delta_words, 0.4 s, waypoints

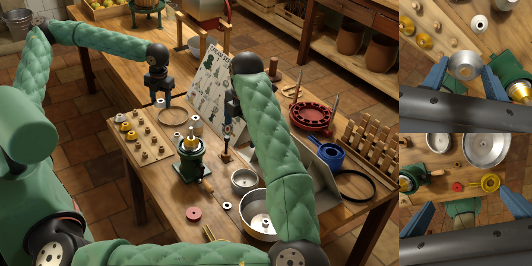R 120 719 850, 0 100 0, 55 0 -84, 110. L -152 893 1235, 0 100 0, 88 0 -47, 56. Base. Camera 1112, 0 65 76, 100 0 0

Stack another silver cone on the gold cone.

R right 0 tipaway 0 L right 88 up 33 near 115 cw 4 close 6 B500500500
